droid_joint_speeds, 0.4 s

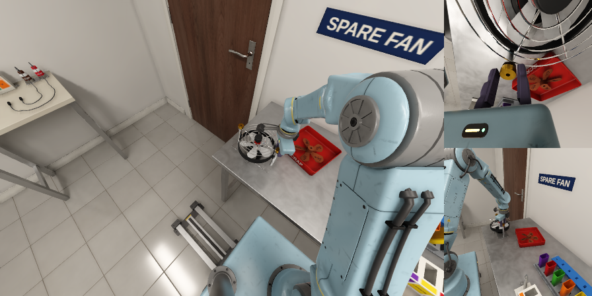R joints -49 29 -11 109 -4 49 71, 419 309 130, 0 1 -100, 78 63 1, 32. Torso joints 484. Camera -7 233 660, 42 38 -83, 67 -74 0

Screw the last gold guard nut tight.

[0.39, -0.03, 0.60, 0.04, -0.41, -0.02, -1.78, 0.55, 0.000]
